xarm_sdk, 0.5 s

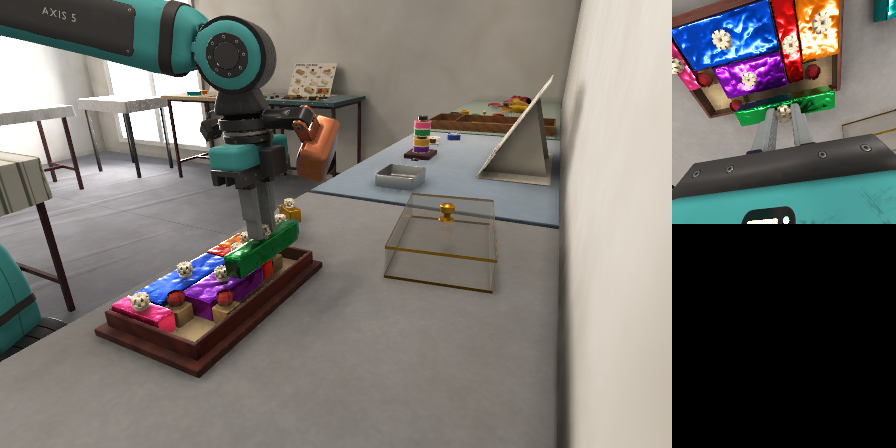R 440 190 913, 6 1 -100, -7 100 0, 20. Camera 807 -220 1137, -47 79 -38, 86 51 -1
arm.set_servo_cartesian([439.6, 190.0, 912.9, 179.9, 3.6, -176.3])
arm.set_gripper_position(158)

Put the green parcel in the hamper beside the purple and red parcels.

arm.set_servo_cartesian([440.0, 190.1, 883.5, 179.9, 3.6, -176.3])
arm.set_gripper_position(3)
